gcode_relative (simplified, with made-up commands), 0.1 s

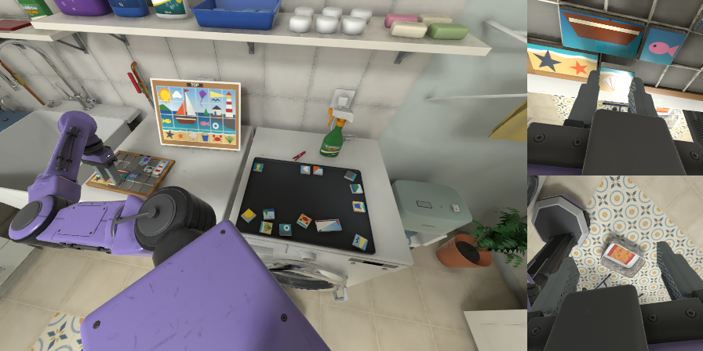R 258 -561 464, 0 0 -100, 0 -100 0, 94. L -76 746 51, -16 -13 -98, 61 -79 0, 36. Base. Head 50 52. Camera 98 58 608, 39 47 -79, 77 -64 0

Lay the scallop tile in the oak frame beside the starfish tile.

T2 G91 G1 X-0.4 Y0.4 Z-2.7 A0.0 B0.0 C0.0 S26.5
